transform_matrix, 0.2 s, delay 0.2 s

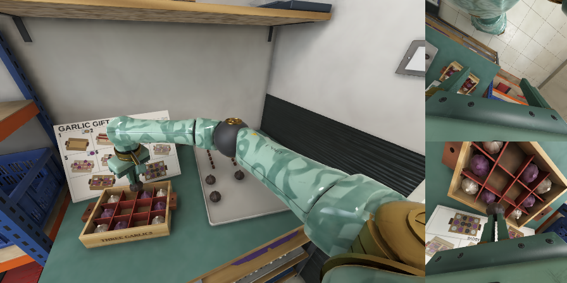R 649 -114 125, 19 6 -98, -28 96 0, 7. L 311 155 417, 0 0 -100, 0 100 0, 110. Base. Head -40 32. Camera 160 -58 534, 65 -55 -53, -65 -76 0
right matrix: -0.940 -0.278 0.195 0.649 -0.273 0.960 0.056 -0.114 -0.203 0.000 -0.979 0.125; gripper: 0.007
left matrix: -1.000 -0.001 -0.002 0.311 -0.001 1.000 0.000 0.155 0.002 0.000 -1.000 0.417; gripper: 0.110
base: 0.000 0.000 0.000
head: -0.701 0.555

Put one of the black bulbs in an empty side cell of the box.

right matrix: -0.945 -0.253 0.206 0.672 -0.248 0.967 0.053 -0.086 -0.213 -0.001 -0.977 0.118; gripper: 0.000
left matrix: -1.000 -0.001 -0.002 0.311 -0.001 1.000 -0.001 0.155 0.002 -0.001 -1.000 0.417
